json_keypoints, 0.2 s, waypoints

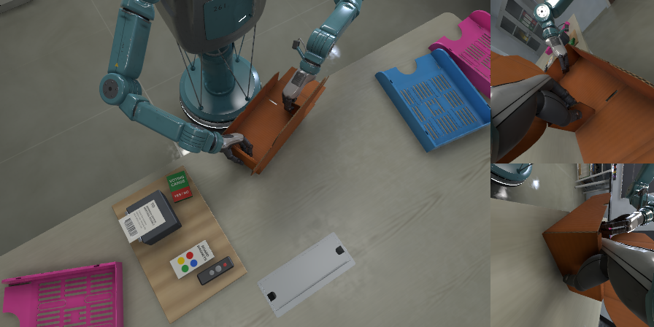R 599 -235 770, 60 10 -80, -28 96 -9, 5, tips 15 38 123, 21 58 124, 4 58 123. L 530 3 804, 13 -4 -99, -30 95 -8, 0, tips 16 -38 124, 20 -53 126, 4 -53 125. Base. Camera 902 -425 1744, -28 18 -94, 55 84 0
{"right": {"points": [526.9, -246.2, 865.6, 602.2, -246.6, 771.3, 595.3, -222.6, 769.0], "thumb": [14.5, 38.1, 123.2], "index": [20.7, 58.4, 123.8], "middle": [4.3, 57.7, 123.4]}, "left": {"points": [514.1, 8.0, 923.1, 526.9, 12.9, 803.5, 533.0, -6.1, 805.0], "thumb": [15.7, -38.3, 123.9], "index": [19.9, -52.8, 125.6], "middle": [4.1, -52.5, 124.6]}, "base": [0.0, 0.0, 0.000]}

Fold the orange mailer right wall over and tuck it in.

{"right": {"points": [526.3, -248.0, 859.7, 600.9, -244.6, 765.2, 595.3, -225.5, 763.5], "thumb": [18.3, 50.6, 119.1], "index": [20.6, 55.9, 123.0], "middle": [4.5, 52.2, 120.7]}, "left": {"points": [515.1, 7.3, 922.2, 527.4, 13.1, 802.5, 533.9, -7.1, 804.0], "thumb": [15.6, -37.4, 123.4], "index": [19.9, -54.2, 125.0], "middle": [4.1, -54.5, 124.1]}}
